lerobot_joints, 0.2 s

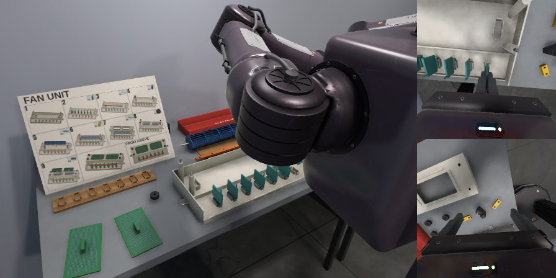R joints 122 53 -133 101 -70 15 -133, 484 -319 130, 0 0 -100, -100 5 0, 110. L joints 102 -11 -113 82 -67 15 13, 411 -112 75, -1 1 -100, 17 -98 -1, 3. Torso joints 700. Base. Camera -198 417 569, 81 -30 -51, -34 -94 1
{"right_j1.pos": 121.7, "right_j2.pos": 52.6, "right_j3.pos": -133.0, "right_j4.pos": 100.9, "right_j5.pos": -70.1, "right_j6.pos": 14.9, "right_j7.pos": -133.1, "right_grip.pos": 100, "left_j1.pos": 101.8, "left_j2.pos": -10.5, "left_j3.pos": -113.2, "left_j4.pos": 82.3, "left_j5.pos": -66.7, "left_j6.pos": 15.1, "left_j7.pos": 13.5, "left_grip.pos": 3, "t1.pos": 699.6, "forward.pos": 0.0, "left.pos": 0.0, "turn_left.pos": 0.0}

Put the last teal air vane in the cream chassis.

{"right_j1.pos": 121.7, "right_j2.pos": 52.7, "right_j3.pos": -133.0, "right_j4.pos": 100.9, "right_j5.pos": -70.0, "right_j6.pos": 14.9, "right_j7.pos": -133.1, "right_grip.pos": 100, "left_j1.pos": 99.1, "left_j2.pos": -10.7, "left_j3.pos": -113.7, "left_j4.pos": 81.2, "left_j5.pos": -66.4, "left_j6.pos": 12.7, "left_j7.pos": 12.7, "left_grip.pos": 0, "t1.pos": 700.3, "forward.pos": 0.0, "left.pos": 0.0, "turn_left.pos": 0.0}
